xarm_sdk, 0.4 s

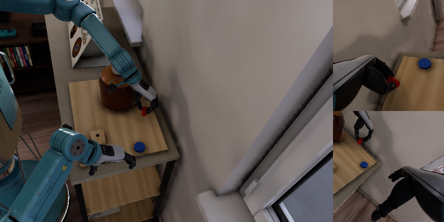R 402 -296 169, 0 0 -100, 100 0 0, 96, tips 15 -12 123, 21 106 124, 4 106 125. L 591 -48 112, 1 0 -100, -83 56 -1, 14, tips 15 -32 124, 24 -61 125, 6 -61 125. Camera 311 -713 955, 32 57 -76, 93 -34 14
right.set_servo_cartesian([402.3, -295.7, 169.2, 180.0, 0.0, 90.0])
right.set_gripper_position(850)
right.move_thumb(15.0, -12.0, 123.1)
right.move_index(21.2, 105.6, 124.2)
right.move_middle(4.1, 106.3, 125.3)
left.set_servo_cartesian([591.5, -47.7, 112.0, -179.5, 0.0, -123.9])
left.set_gripper_position(128)
left.move_thumb(14.9, -31.6, 123.7)
left.move_index(24.2, -60.7, 125.1)
left.move_middle(5.8, -61.3, 124.6)

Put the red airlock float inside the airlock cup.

right.set_servo_cartesian([402.0, -295.7, 168.9, 180.0, 0.0, 90.0])
left.set_servo_cartesian([580.5, -7.5, 204.2, -179.8, -0.1, -124.0])
left.set_gripper_position(0)
left.move_thumb(15.8, -38.2, 121.7)
left.move_index(23.3, -56.8, 124.1)
left.move_middle(5.8, -58.4, 123.6)
